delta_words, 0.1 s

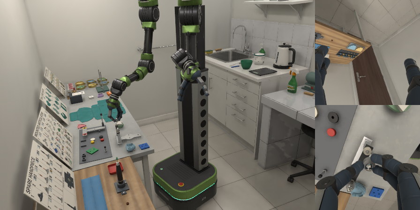R -342 760 1555, 1 100 2, 69 -2 72, 12, tips 0 -15 145, 12 14 146, -12 15 146. L 138 475 1173, -6 79 -61, 82 -30 -48, 126, tips 0 75 145, 12 -74 147, -12 -74 147. Base. Camera 1705, -3 40 92, 100 8 0

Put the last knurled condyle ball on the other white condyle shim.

R right 3 down 3 near 1 ccw 1 close 12t500507497i500494498m500492497 L right 0 tipaway 0i500500500m500500500 B500500500
